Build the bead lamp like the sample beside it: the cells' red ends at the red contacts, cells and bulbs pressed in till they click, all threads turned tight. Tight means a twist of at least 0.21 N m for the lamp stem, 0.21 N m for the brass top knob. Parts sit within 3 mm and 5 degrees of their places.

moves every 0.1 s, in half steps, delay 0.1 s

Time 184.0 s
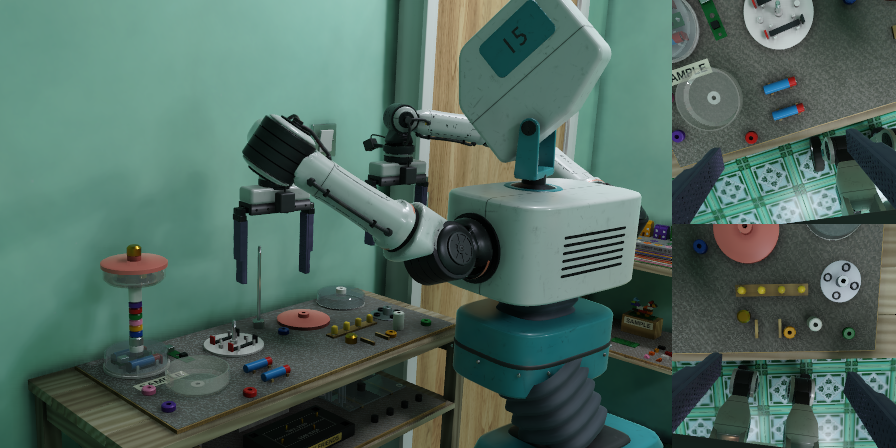C512 R536592653500600500580500560128e608536671 L475598593500600500580500560128e482528518

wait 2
L498500502502500500500
L496502504504498502500
L494504506506496502500
L492504510508496502500
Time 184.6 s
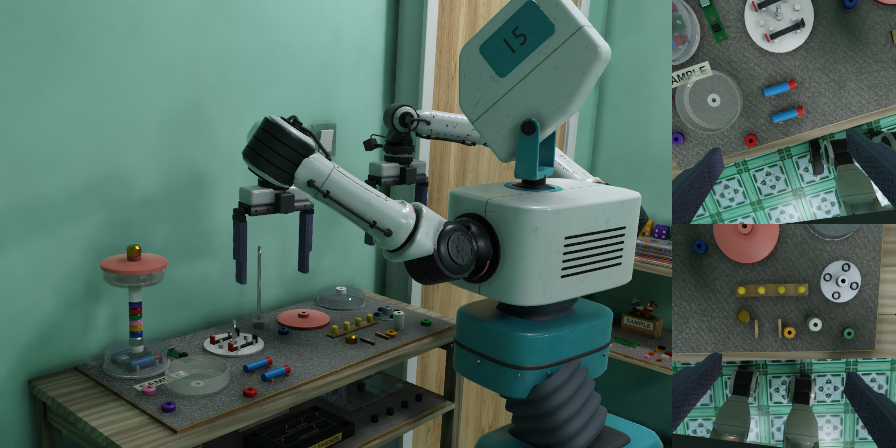C512 R536592653500600500580500560128e608536671 L474598593499600502579499561128e482528517

L489504514510496504500e504498492
L487504517512494506500e506498490
L487504521516494505500e503504486
L485504523518494505500e501508482
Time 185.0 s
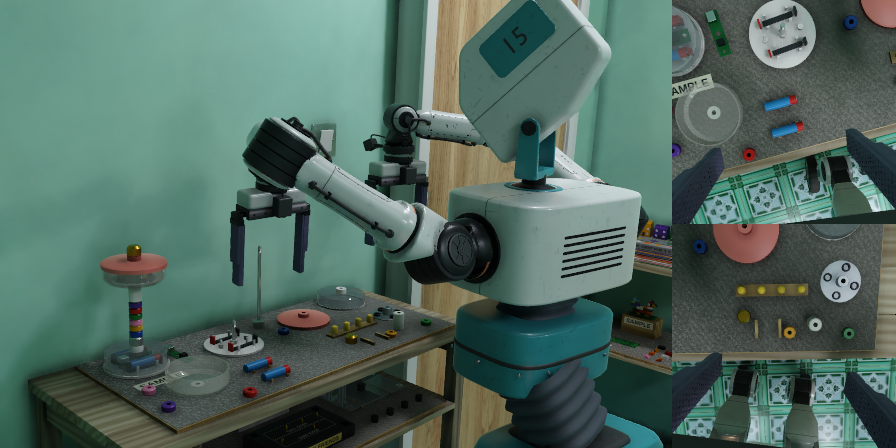C512 R536592653500600500580500560128e608536671 L472599597496599510577496564128e482529515

L483504525520492505500e501508480
L481502529522492505500e503510480
L483500533524494505500e503512478
L483496537528492505500e503514476
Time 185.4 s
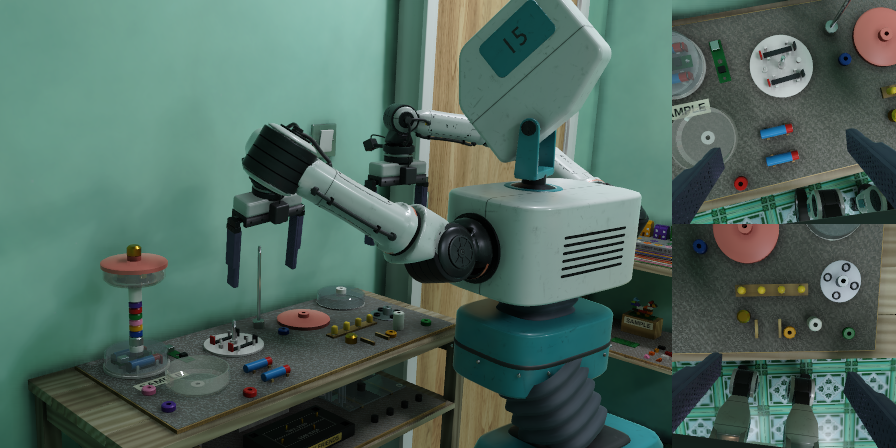C512 R536593653500600500580500560128e608536671 L468600602491596526574489567128e483531511

L486492539530492505500e503514474
L488490541532494505500e503518474
L490486544536494503500e503520472
L494478546538496501500e503522472
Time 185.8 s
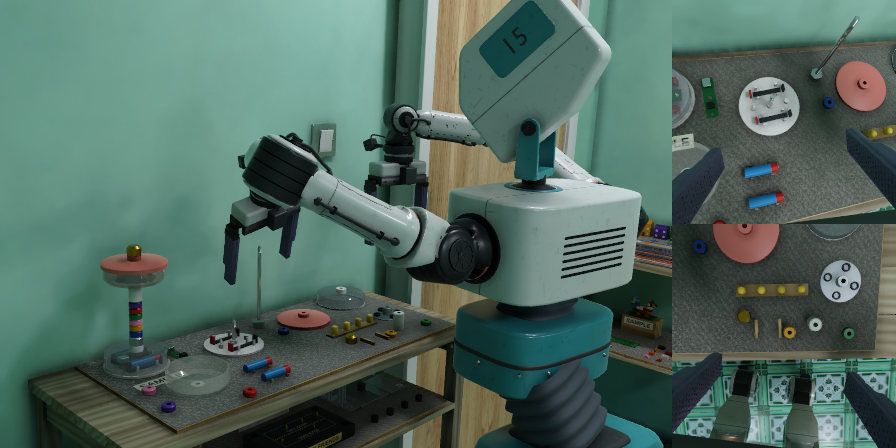C512 R536592653500600500580500560128e608536671 L465598611486587547571475566128e483534506

L500472548540498500500e501524474
L504466550542498502500e501526476
L506458550542500502500e501526478
L506452548544504504500e501526480
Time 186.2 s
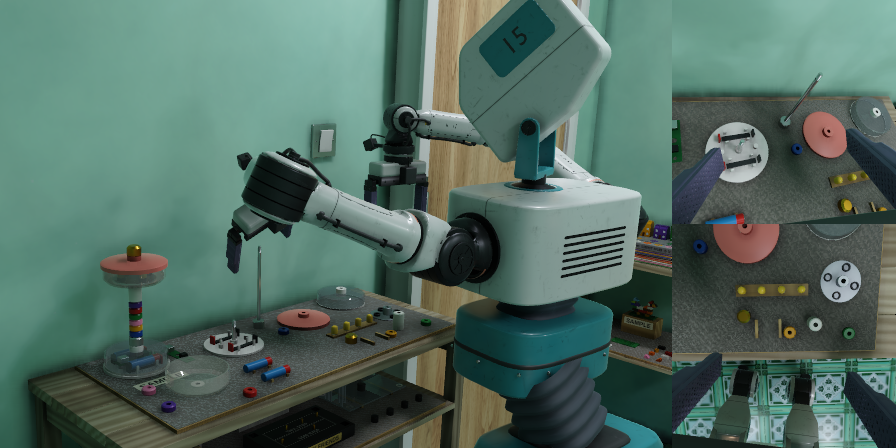C512 R536592653500600500580500560128e608536671 L465591622485568572570456557128e484539500

L504444546544506506500e499524482
L504438540544508510500e500520488
L501436534545512514500e500516490
L505434528543514518500e500514492
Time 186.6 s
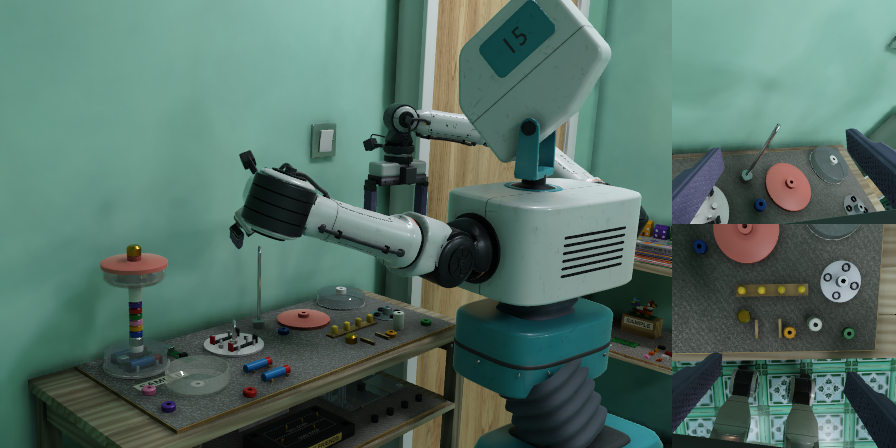C512 R536592653500600500580500560128e608536671 L466579632486539591576445535128e484544497

L511434520541516522500
L526436511539522524500e500510496
L538442503537526525500e502496498
L558450492535532523500e500506496
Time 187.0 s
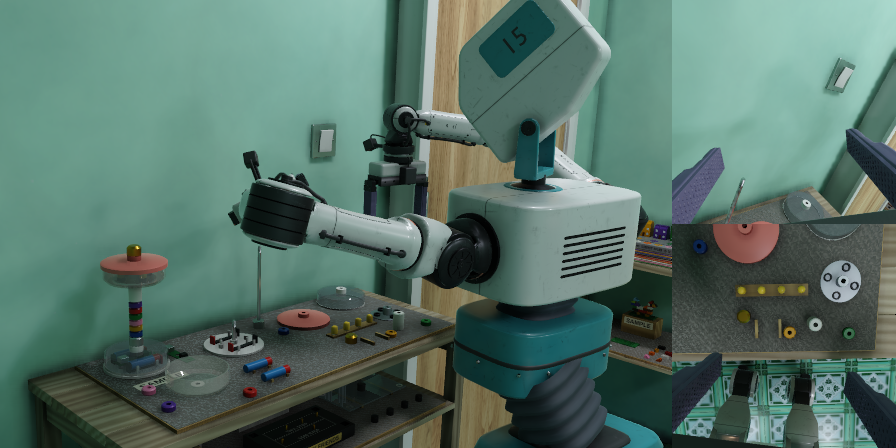C512 R536592653500600500580500560128e608536671 L470564635497508600588453507128e484547495

L573460479535538521500
L587472467533542523500
L598482450531546527500e500514494
L609492432532548539500e502522490
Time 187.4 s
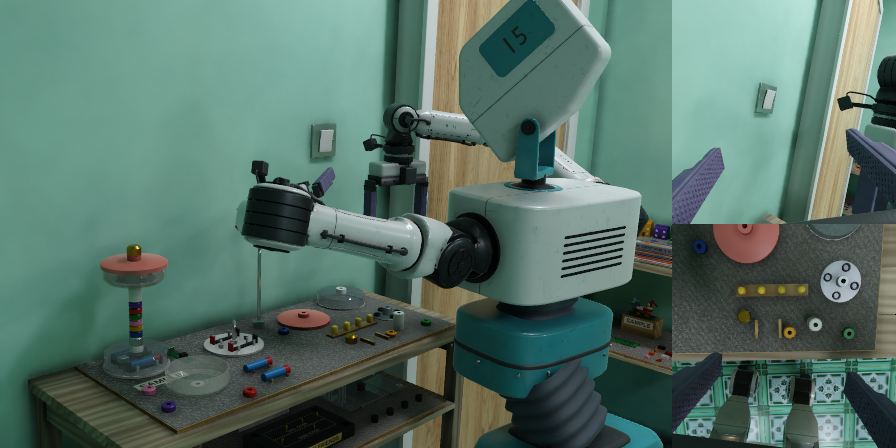C512 R536592653500600500580500560128e608536671 L487557630527485595591472470128e484548494

L601498426536540553500e503530484
L580500439538526559500e503530484
L562500454540516560500e501534486
L555502462542512560500e500534490
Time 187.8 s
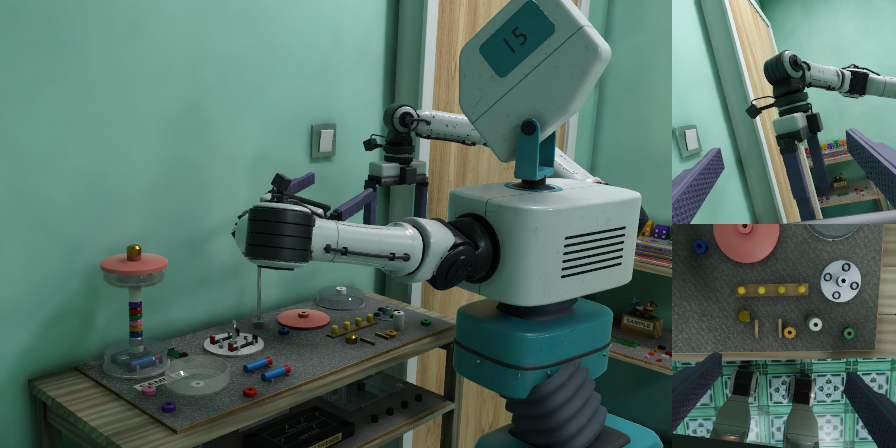C512 R536592653500600500580500560128e608536671 L507556615557479579582519446128e485553491

L555508464544512558500e498536494
L555512466544512556500e496538498
L555516466544514554500e494532502
L555522466544518554500e490526506
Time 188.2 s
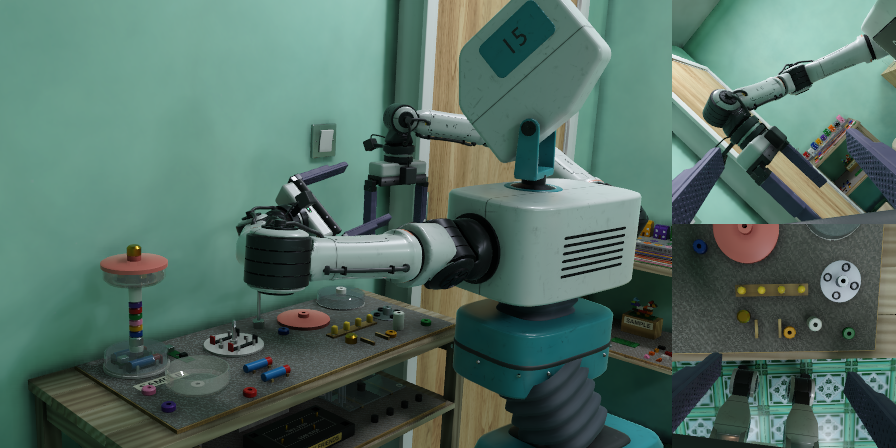C512 R536592653500600500580500560128e608536671 L519558607573483567557569455128e484561489

L553530468544518554500e488526508
L551534470546520552500e488522512
L549536470546522552500e485518517
L543540470546524552500e485516517
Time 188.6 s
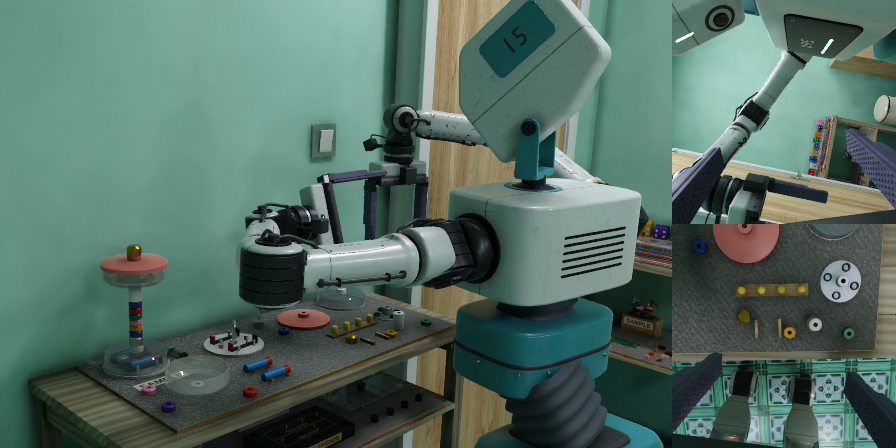C512 R536592653500600500580500560128e608536671 L531565600586495551517596480128e482566491

L537544471544526550500
L531548473544526550500
L527550475544528548500e487506521
L519552475542530546500e485506523
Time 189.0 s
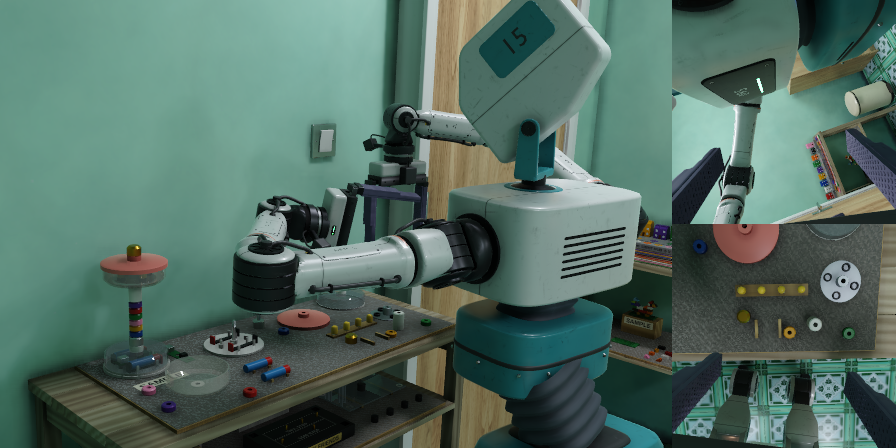C512 R536592653500600500580500560128e608536671 L539576594592516535477596515128e480569495

Re500498500 L511554478540530546500e487494521
Re500500498 L503554478538532547500e489488520
L497560476540538552500e487484523
Re500498498 L489566476542542556500e487480525
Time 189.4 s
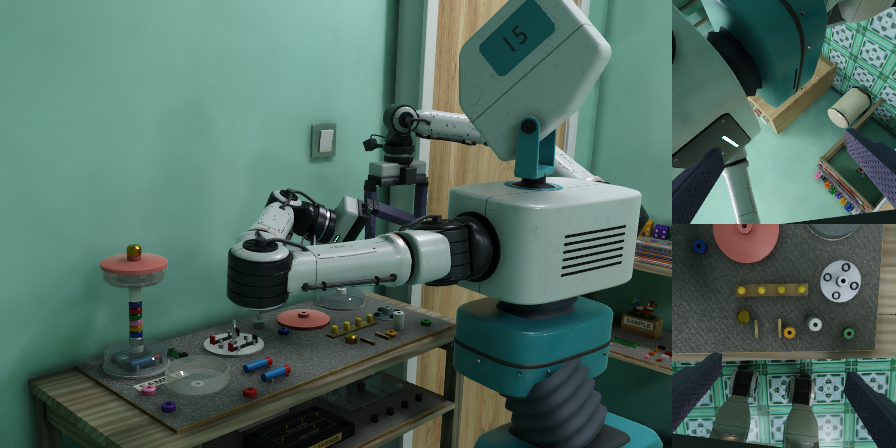C512 R536592653500600500580500560128e608536671 L541586589590537523457577546128e477569499

L481554483534536547500e493482520
L475546485530534543500e495484516
L469542487526534541500e495478516
L466538489522534539500e495474514
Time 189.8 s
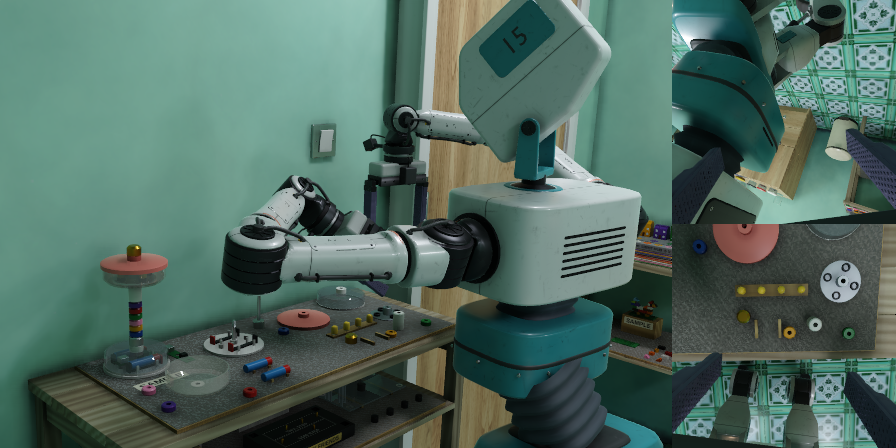C512 R536592653500600500580500560128e608536671 L536598585576564512452542577128e475565503

L462534490519534537500e496474510
L458530492517532537500e496478510
L454526492515530535500e500476506
L452522492513530534500e502474504
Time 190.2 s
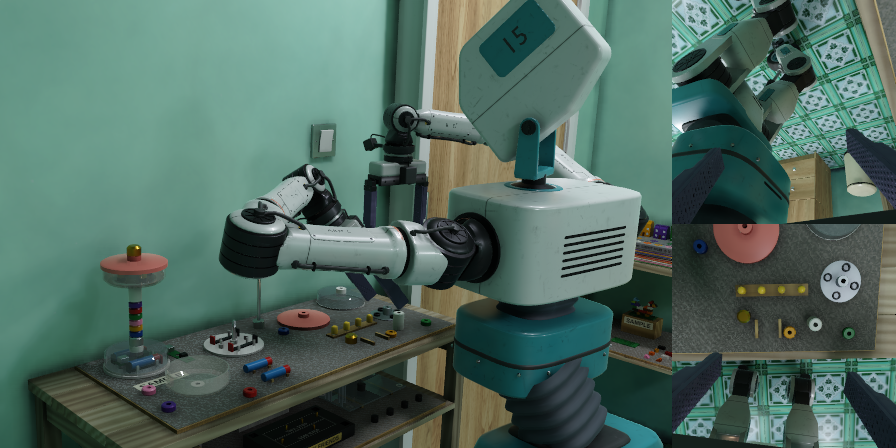C512 R536592653500600500580500560128e608535671 L527606583557582506466517592128e474560506

L452516494511528532500e502476506
L452512494507526532500e500478506
L452510494507524530500e504476504
L454506494505522526500e504480500
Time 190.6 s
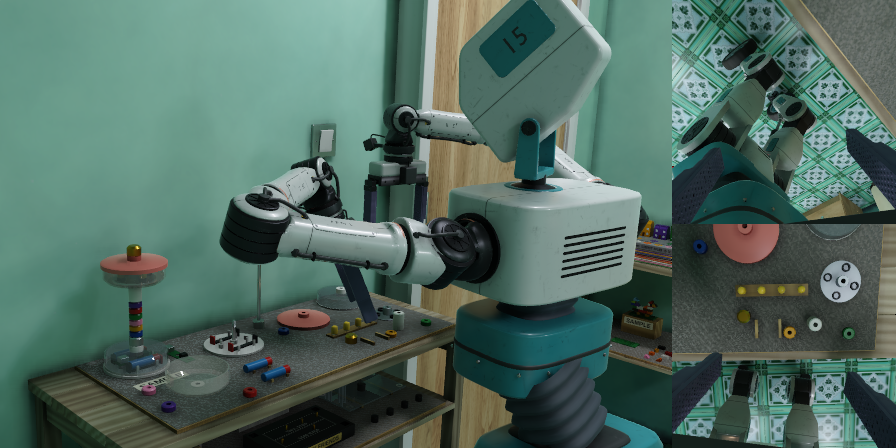C512 R536592653500600500580500560128e608535671 L516609582536593503484503599128e475555507

L456502494503520524500e504482500
L458502494503518524500e506482500
L460500496503518522500e506482498
L464496495501516520500e504484500
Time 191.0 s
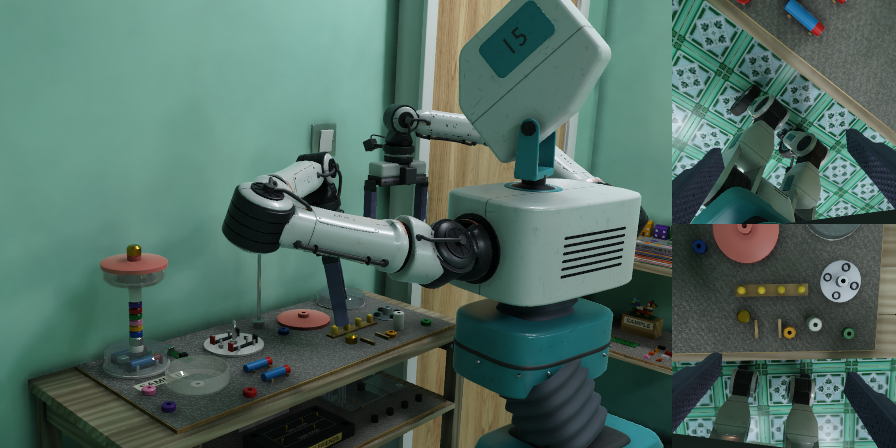C512 R536592653500600500580500560128e608536671 L506610581519598502499499600128e476551507

L468496495501512518500e504488500
L472496495501510514500e506488498
L476496495498510512500e504488498
L478496497498508512500e502490500
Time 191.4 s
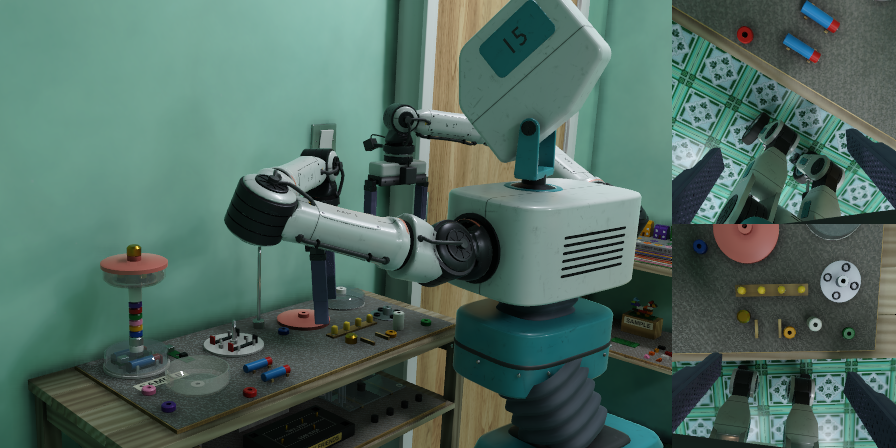C512 R536592653500600500580500560128e608536671 L499609579507600501509499600128e477548506

L484496497498506510500e502492498
L488496496500504506500e504494498
L492498498500504504500
L494498500
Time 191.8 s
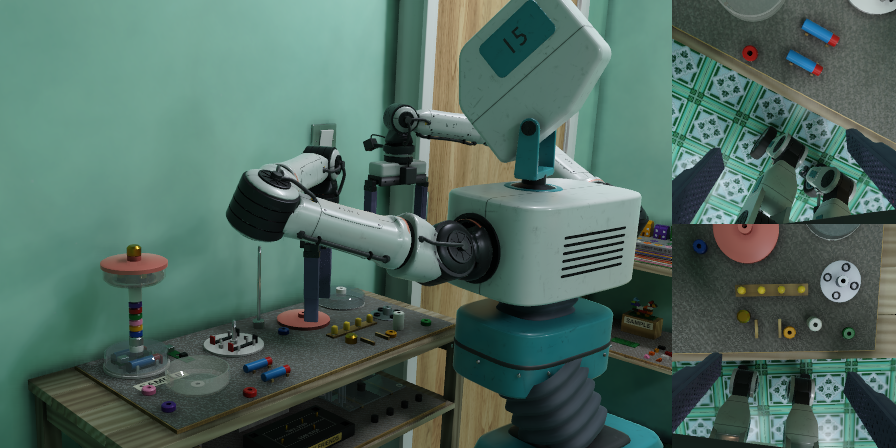C512 R536592653500600500580500560128e608536671 L496608579501600500514500599128e478546506

hold
L500500500
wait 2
R500498500 L500498500
R500486500e498492502 L500486500e500484500
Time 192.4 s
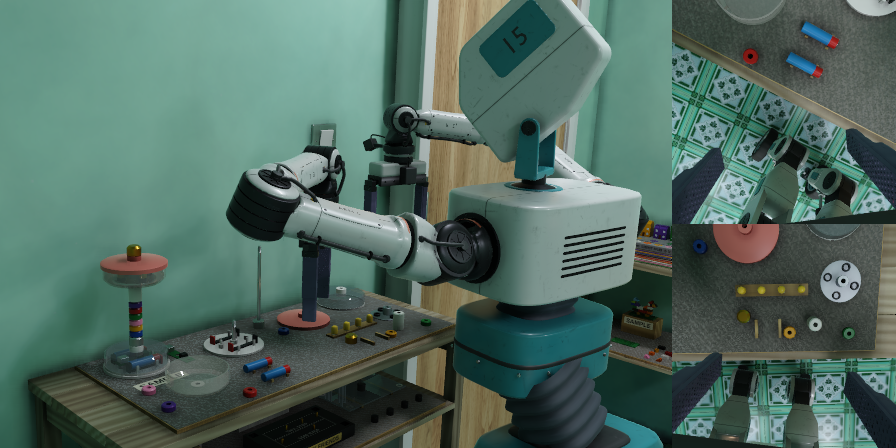C512 R536592653500600500580500560128e608536671 L496608579500600500515500599128e478546506

R500470500e498474502 L500470500e500468500
R500460500e500460500 L500460500e500458500
R500462500e500460500 L502462500e500460500
R500472500e500470500 L500472500e500470502
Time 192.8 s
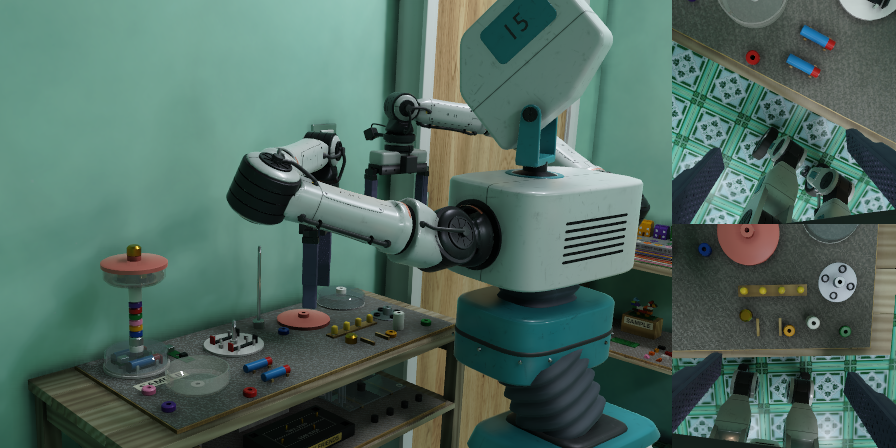C512 R536585653500600500580500560128e608530671 L495601579500600500514500599128e478540506

R500488500 L500488500
hold
hold
R500498500
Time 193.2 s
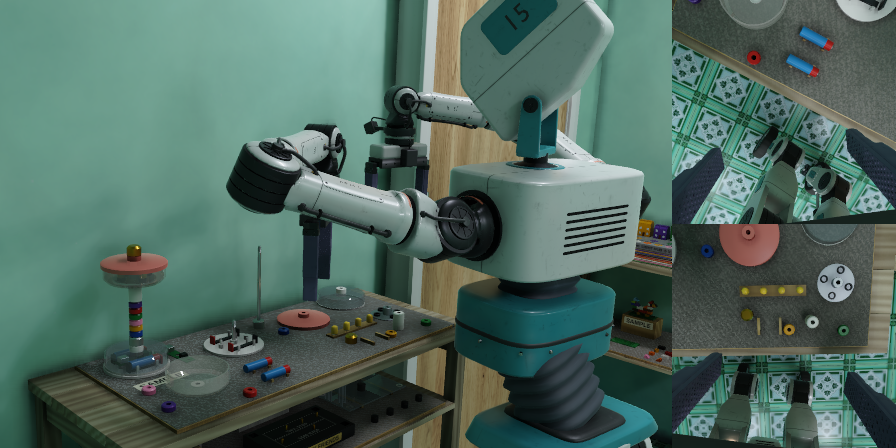C512 R536583653500600500580500560128e608527671 L496599579500600500514500599128e478536506

hold
B501500500
B510500500
B525500500
B538500500
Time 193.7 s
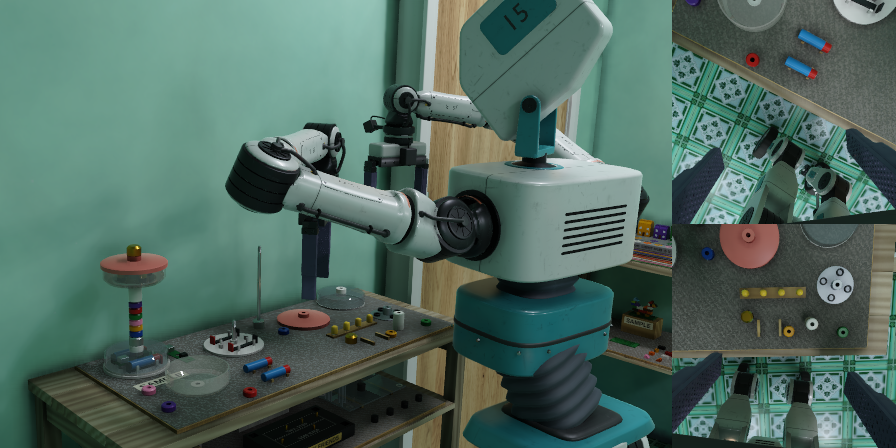C512 R534582654500600500580500560128e607526672 L494598580500600500515500599128e477536507

B543500500
B539500500
B526500500
hold
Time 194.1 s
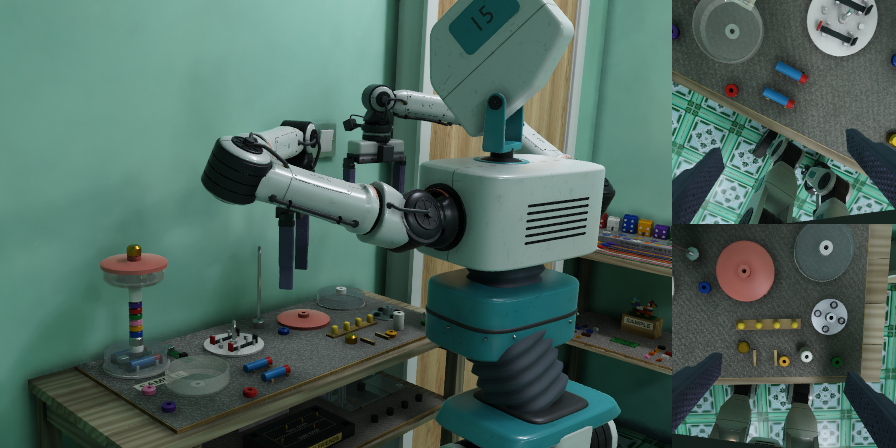C512 R523583669500600500580500560128e597527686 L483599595500600500514500599128e467536521

hold
hold
hold
hold
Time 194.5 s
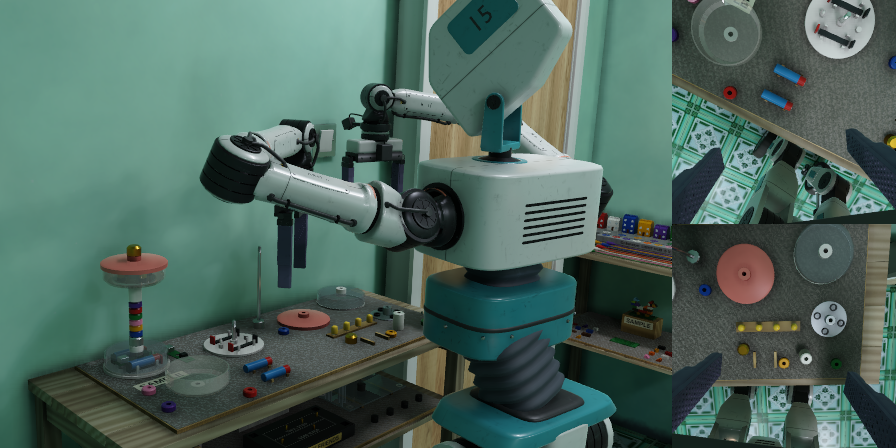C512 R523582669500600500580500560128e595526688 L483598595500600500514500599128e465536523

hold
hold
R510502512 L494514502500488500460
R523506527 L484534509500474500460e490522506
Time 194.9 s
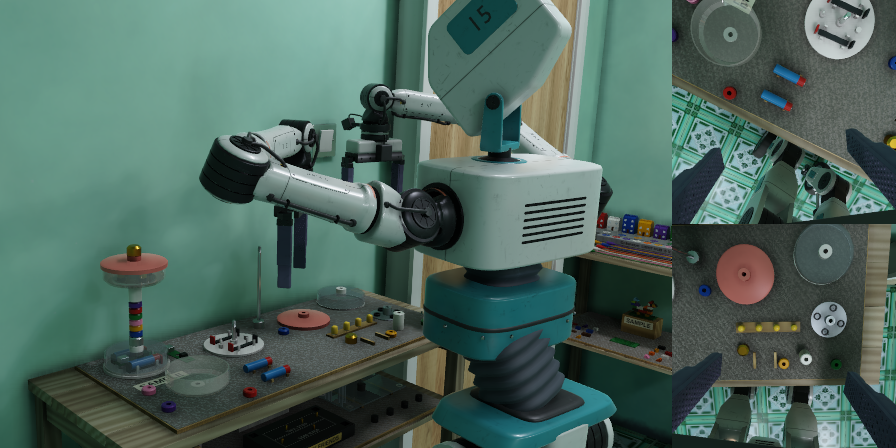C512 R523583670500600500580500560128e595527688 L483599596500600500513500599128e465536523

R542512546 L471560515500454500460e482542511
R559514564 L461582520500436500500e482544513
R567516575 L457596522500428502460e483546515
R571516577 L455600522500426502460e485544517
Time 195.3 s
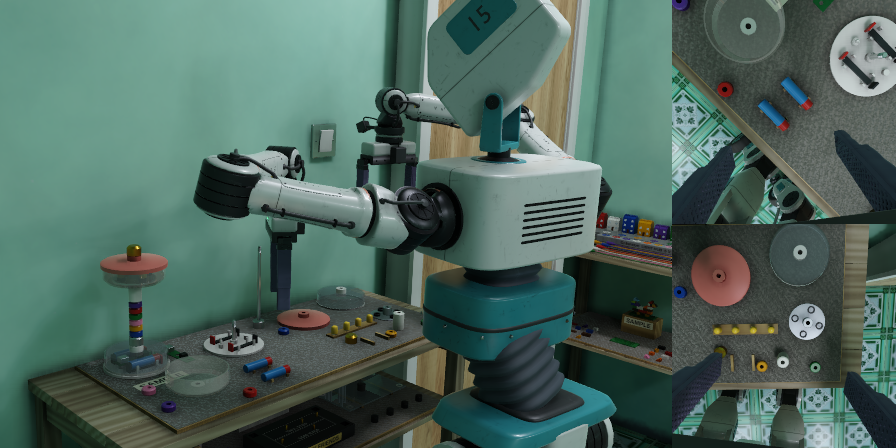C512 R534585681499600500580500560128e605529693 L476614599501600499474501596094e462543525

R571516577 L457596522502430502460e487538519
R571516577 L463586519502440502470e489524518
R571518579 L476562511502462502500
R571518577 L488536506502482502500
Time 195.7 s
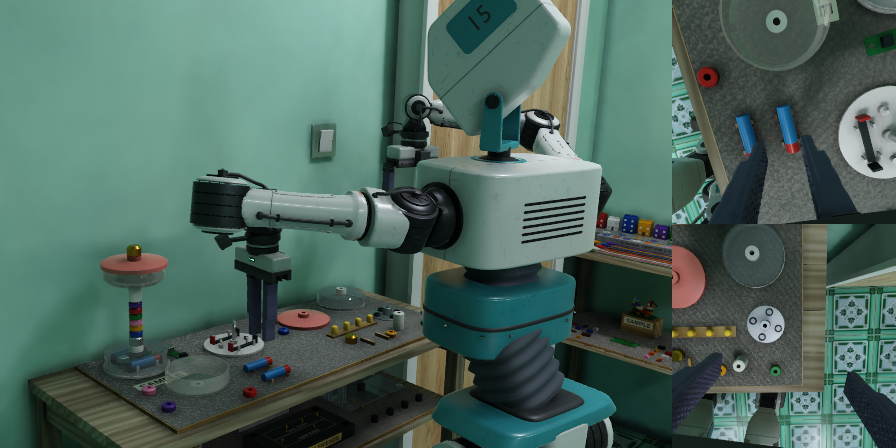C512 R550589699499600500580501560128e622533699 L467634603500600499431501573036e459551530

R569516575 L496514504502492500500
R563514570
R546512552
R529506531 L500500500
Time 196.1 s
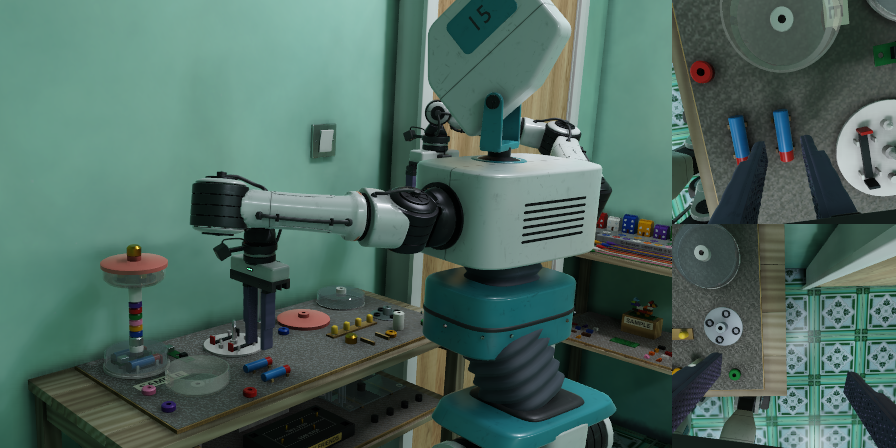C512 R564593715499600499580501560128e636539701 L467637604500600500427500569036e458552531

R513502516
hold
hold
hold
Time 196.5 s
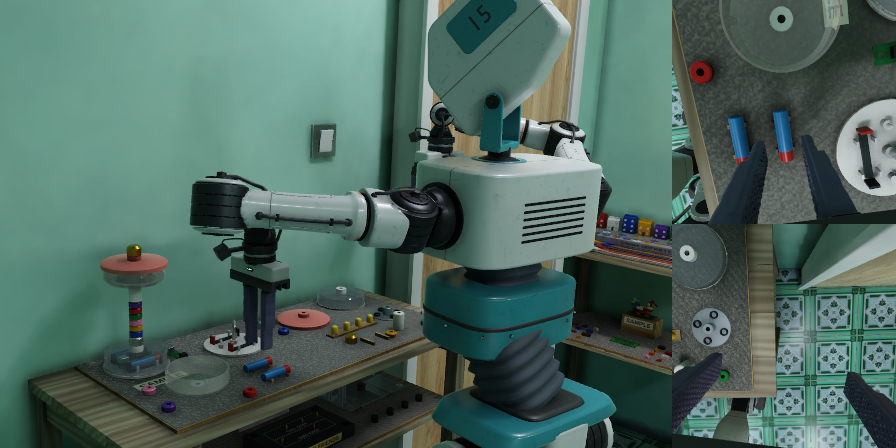C512 R567593718500600500580500560128e639540701 L467637604500600500428500569036e458552531

hold
hold
L498510500
L498520500
R500500500 L500534498
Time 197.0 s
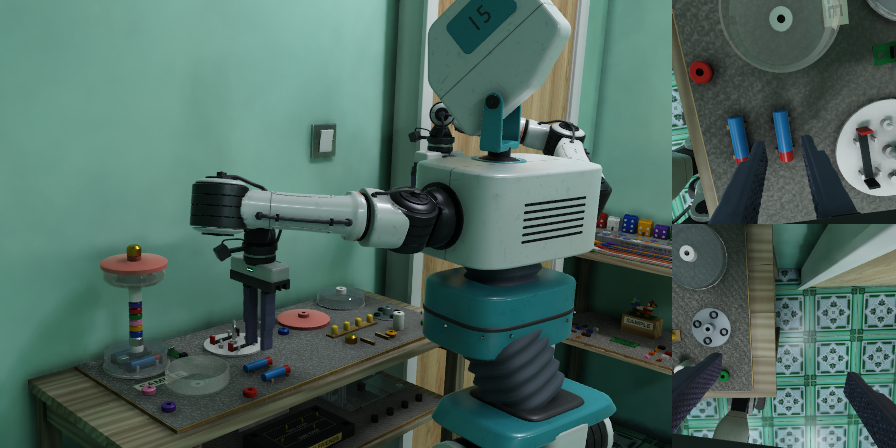C512 R567593717500600500580500560128e639540701 L466638604500600500428500569036e458552531

L502544498e496518510
L500540500e496520510
L500530500e498514504
Re500494498 L500516500e500508502
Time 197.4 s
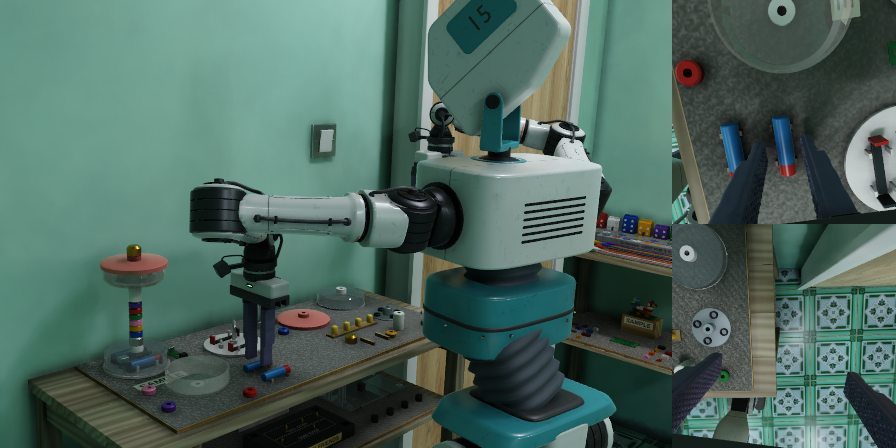C512 R567593717500600500580500560128e639540701 L466646603500600500428500569036e458555533

hold
hold
L500500500500500502464
hold
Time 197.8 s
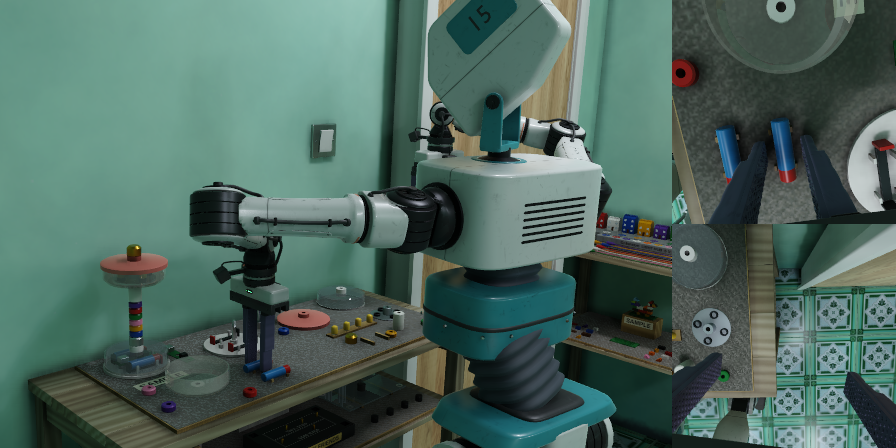C512 R567593717500600500580500560128e639539701 L466648603500600500428500569036e458556533

hold
hold
hold
hold
